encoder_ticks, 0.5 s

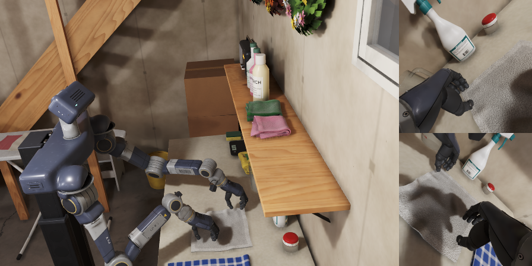R joints 27 26 -56 101 6 -81 27, 506 -90 51, 1 0 -100, 99 12 1, 42, tips 15 18 124, 21 75 126, 4 76 125, -13 76 122, -28 78 109. L joints 14 48 -47 64 20 -64 23, 655 98 39, 2 0 -100, -99 13 -2, 30, tips 15 -25 124, 21 -70 125, 4 -69 125, -12 -67 122, -28 -69 110. Torso joints 620. Base. Camera 560 -1302 1170, -3 89 -46, 100 -2 -9
2357,2342,1416,3201,2114,1126,2350,42,15,18,124,21,75,126,4,76,125,-13,76,122,-28,78,109,2209,2595,1508,2779,2271,1324,2308,30,15,-25,124,21,-70,125,4,-69,125,-12,-67,122,-28,-69,110,620,0,0,2048

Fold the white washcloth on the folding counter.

2300,2482,1463,3048,2224,1179,2325,44,15,17,124,21,76,126,4,77,125,-13,77,122,-28,79,109,2209,2608,1512,2770,2294,1326,2280,43,15,-18,124,21,-76,125,4,-76,125,-12,-76,122,-28,-79,110,620,0,0,2048
